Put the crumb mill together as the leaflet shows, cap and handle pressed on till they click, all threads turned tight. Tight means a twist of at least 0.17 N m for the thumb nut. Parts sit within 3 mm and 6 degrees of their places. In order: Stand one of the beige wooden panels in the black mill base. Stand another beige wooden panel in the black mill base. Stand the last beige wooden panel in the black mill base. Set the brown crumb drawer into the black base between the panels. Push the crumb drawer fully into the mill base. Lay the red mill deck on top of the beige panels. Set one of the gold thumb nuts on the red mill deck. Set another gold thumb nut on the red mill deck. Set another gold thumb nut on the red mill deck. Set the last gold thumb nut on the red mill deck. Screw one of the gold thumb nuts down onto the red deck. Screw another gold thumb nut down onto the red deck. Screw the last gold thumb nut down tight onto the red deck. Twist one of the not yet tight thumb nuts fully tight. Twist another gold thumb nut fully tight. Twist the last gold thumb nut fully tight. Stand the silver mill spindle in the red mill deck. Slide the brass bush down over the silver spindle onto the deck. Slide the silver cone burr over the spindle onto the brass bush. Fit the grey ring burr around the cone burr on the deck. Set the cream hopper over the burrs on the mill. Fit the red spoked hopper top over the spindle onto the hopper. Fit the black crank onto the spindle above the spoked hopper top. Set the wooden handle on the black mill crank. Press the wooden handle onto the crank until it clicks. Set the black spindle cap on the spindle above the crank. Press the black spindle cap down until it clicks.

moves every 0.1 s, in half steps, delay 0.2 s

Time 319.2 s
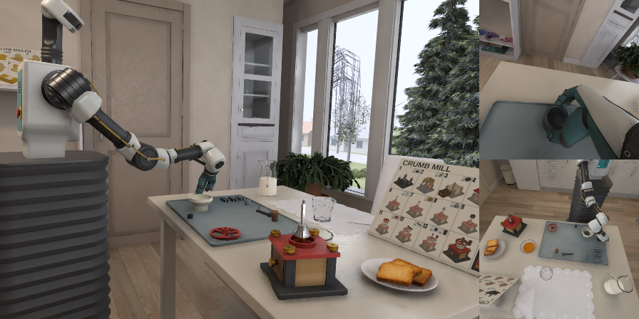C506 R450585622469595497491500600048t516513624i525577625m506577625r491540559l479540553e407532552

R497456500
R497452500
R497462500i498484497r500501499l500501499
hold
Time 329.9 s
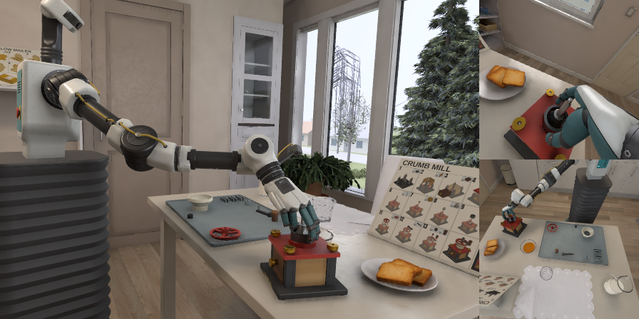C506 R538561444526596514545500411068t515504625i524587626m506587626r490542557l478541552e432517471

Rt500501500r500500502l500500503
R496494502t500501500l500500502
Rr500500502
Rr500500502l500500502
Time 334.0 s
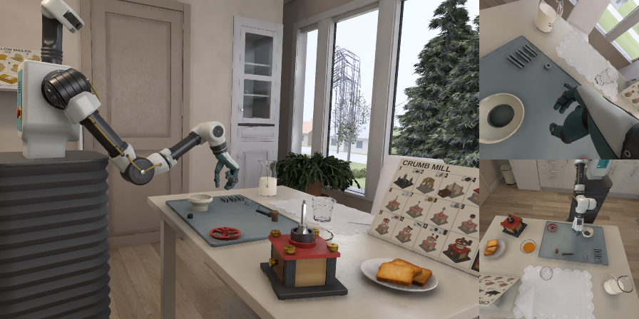C506 R479563578478597488582525551027t515526624i524568625m506568625r490540566l478539560e407543536

R446522577500470500500
R458518561500476500500
R472510539500484500500
R486502517
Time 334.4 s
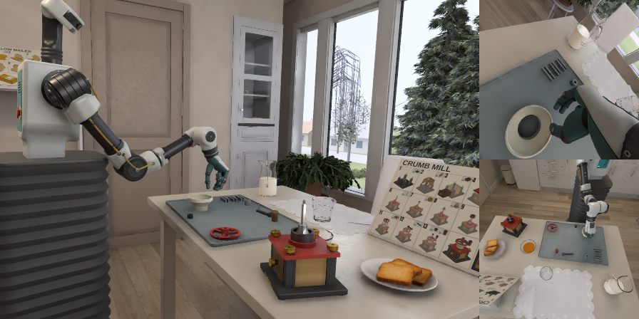C506 R467569596482597482567526569027t515526624i524568625m506568625r490540566l478539560e397541548

hold
hold
hold
hold
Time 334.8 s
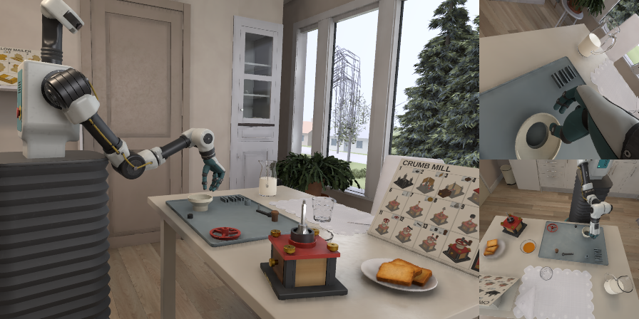C506 R464570601483597480562526574027t515526624i524568625m506568625r490540566l478539560e395540551

R499498502
R500500500
R500498500
hold
hold
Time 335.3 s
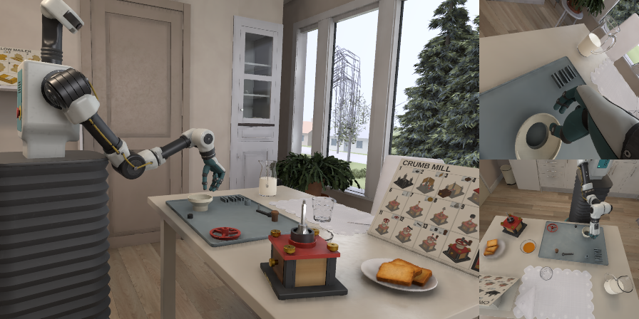C506 R464571601483597480562526574027t515526624i524568625m506568625r490540566l478539560e395540551

R497510500t500505500i500496500m500496500
R497522500
R498532499i500496500m500495500
R498532499t500504500i500496500m500495500
R497526500i500496500m500495500
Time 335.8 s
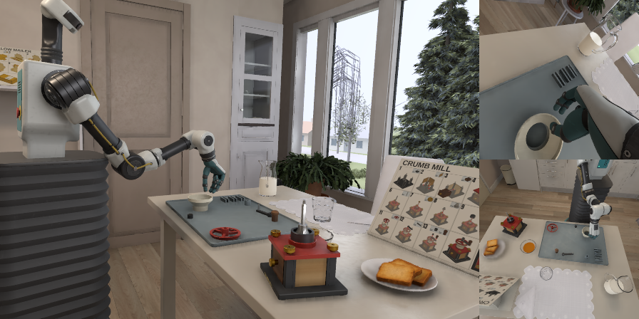C506 R465573601483597480562526574021t515529624i524565625m506565625r490540566l478539560e395540550

R497514500t500503500i500496500m500495500
Rt500503500i500496500m500495500
Rt500504500i500496500m500495500
Ri500496500m500495500
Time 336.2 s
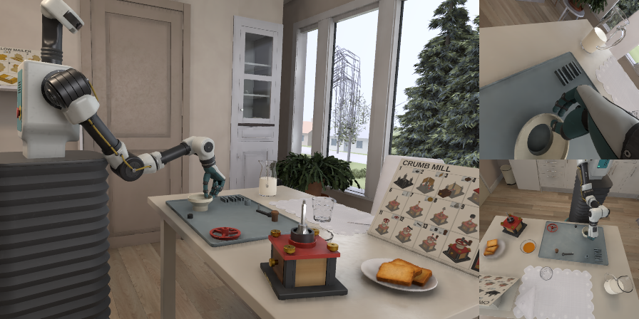C506 R465579601483597480562526574012t515533624i524560625m506559625r490540566l478539560e394541549

R497498500t500504500i500495500m500495500
Rt500504500i500495500m500500499
Rt500504500i500495500m500502500
Rt500502499i499499499m500497499
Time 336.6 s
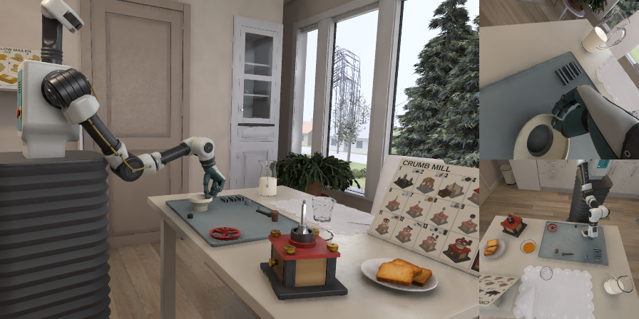C506 R465579601483597480562526574003t515537624i524556625m506554626r490540566l478539560e394541549

Rt500508497i499497498m499494498r500500498l501500498
R497494500t500506497r500500497
R498478499t501507498m500496499l501500497
R499460502t501508498i499496499m500496499r500500497
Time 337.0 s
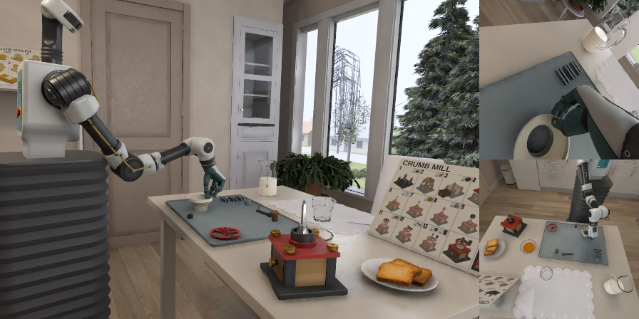C506 R465579601483597480562526574001t515538624i524554625m506553625r490540566l479539559e394542549

R499454502t501510497r500500497l501500497
R497458500t501512496m500496498
R497472500t501513495i499494498m500495497r500500497l500500498
R497486500t501514495m499494497l500500498
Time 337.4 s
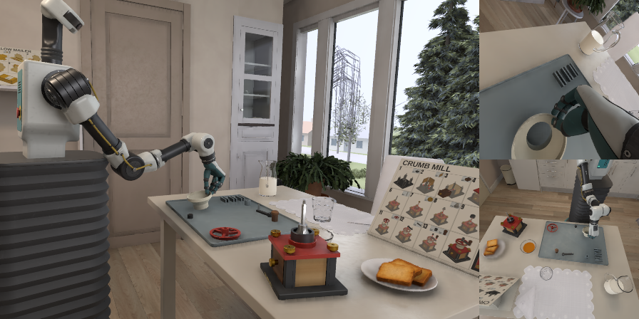C506 R465574601483597481562526574000t515538624i524554625m506552625r490540562l479539556e395540550

Rt501515494i498493497m499494497r500501497l500500498
Rl500501498
B500499499
Rt501514495r499501498l500501499 B503492494
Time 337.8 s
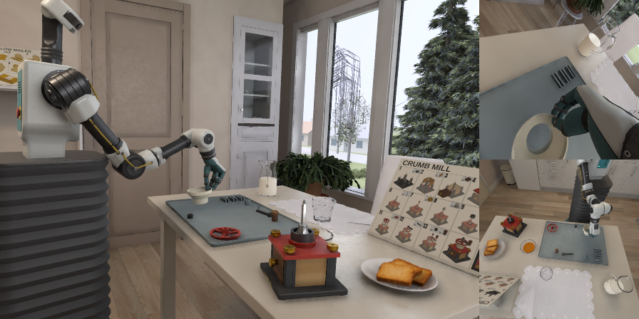C506 R465571601483597481562526574000t516539624i524553625m506552625r491540559l479539553e395540551

B508478484
B513464474
Rr500502499l500501499 B516453466
B518449463
